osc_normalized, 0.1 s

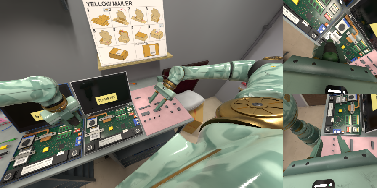R 333 -295 164, 0 71 -71, 100 -1 0, 49. L 467 81 179, -1 1 -100, 26 -97 -1, 33. Base. Head -36 46. Camera 112 -48 587, 56 -41 -72, -59 -81 0

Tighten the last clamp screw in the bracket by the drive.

[0.000, 0.000, 0.000, 0.000, 0.000, 0.000, 0.11, -0.002, -0.002, -0.021, 0.002, 0.003, 0.008, 0.58, 0.000, 0.000, 0.000, 0.000, 0.000]
